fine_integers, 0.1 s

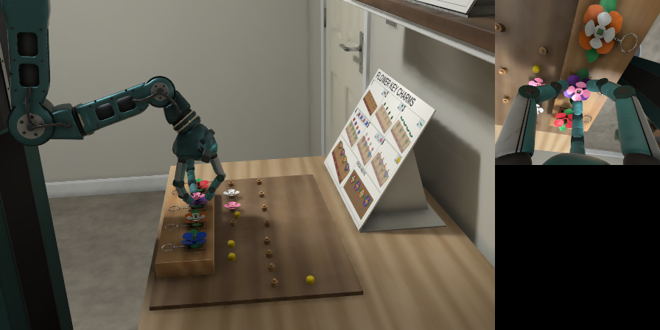R 324 92 77, -3 -1 -100, -100 -5 3, 33, tips 0 -25 152, 22 13 152, -21 12 152. Base. Camera 707 -1031 592, -21 91 -36, 98 21 -5
32409,9224,7652,22516,-21457,-233,3326,0,-2514,15233,2187,1262,15208,-2113,1220,15223,0,0,0

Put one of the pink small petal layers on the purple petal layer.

32403,9221,7573,22513,-21456,-235,1870,0,-2358,15176,1906,1074,15100,-1853,1043,15113,4,1,0
